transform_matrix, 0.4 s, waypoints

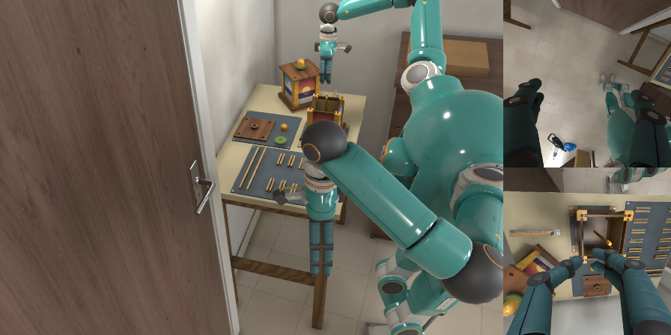R 283 -548 227, 1 11 -99, 23 97 11, 12, tips 0 -15 145, 12 14 147, -12 14 147. L 399 354 416, 0 -1 -100, 0 -100 1, 126, tips 0 75 145, 12 -74 147, -12 -74 147. Base. Camera 476 933 1111, 5 -75 -66, -100 -2 -5
right matrix: -0.974 0.228 0.006 0.283 0.227 0.968 0.108 -0.548 0.019 0.107 -0.994 0.227; gripper: 0.012; thumb: 0.000 -0.015 0.145; index: 0.012 0.014 0.147; middle: -0.012 0.014 0.147
left matrix: 1.000 0.001 0.003 0.399 0.001 -1.000 -0.010 0.354 0.003 0.010 -1.000 0.416; gripper: 0.126; thumb: 0.000 0.075 0.145; index: 0.012 -0.074 0.147; middle: -0.012 -0.074 0.147
base: 0.000 0.000 0.000

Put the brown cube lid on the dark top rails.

right matrix: -0.974 0.228 0.006 0.282 0.227 0.968 0.111 -0.550 0.019 0.110 -0.994 0.226; thumb: 0.000 -0.014 0.145
left matrix: 1.000 0.001 0.004 0.398 0.001 -1.000 -0.007 0.351 0.004 0.007 -1.000 0.417
base: -0.007 -0.053 0.134
